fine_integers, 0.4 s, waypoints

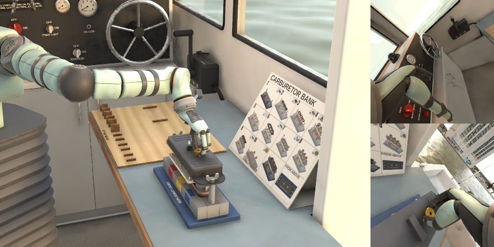R 216 -726 159, 0 0 -100, -30 -95 0, 17, tips 13 24 104, 19 53 104, 4 55 105. L 441 368 383, 0 0 -100, -100 0 0, 81, tips 13 10 103, 18 -89 104, 3 -89 105. Base. Camera -817 -1516 786, 72 58 -39, 63 -78 0
21595,-72594,15942,-31037,4787,-11,1725,1291,2433,10369,1888,5327,10443,406,5510,10505,44060,36779,38314,-22178,22194,20,8060,1272,1027,10333,1779,-8898,10428,345,-8948,10526,0,0,0

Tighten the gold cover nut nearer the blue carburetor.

21571,-72630,15895,-30177,8648,-6,260,1565,4767,9464,1668,3972,9922,376,4348,10060,44141,36834,38257,-22229,22219,-13,8060,1272,1027,10333,1779,-8898,10428,345,-8948,10526,-7,16,-1
